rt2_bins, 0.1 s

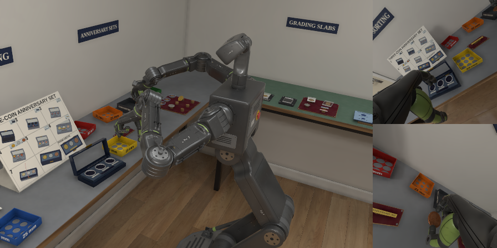R 596 -158 138, -1 -7 -100, 93 -36 1, 22, tips 17 21 107, 17 71 108, 6 45 63, -10 42 56, -22 42 51. L 382 280 202, -1 0 -100, -100 0 1, 77, tips 15 -1 125, 24 -93 125, 6 -93 126, -10 -40 66, -22 -39 60. Base. Camera -331 1429 944, 34 -83 -45, -91 -40 6

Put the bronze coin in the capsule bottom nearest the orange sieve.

0 128 128 128 128 128 128 237 128 128 128 128 128 128 128 128 128 128 128 128 128 128 128 128 128 128 128 128 128 52 128 128 128 128 128 128 128 128 128 128 128 128 128 128 128 123 146 140
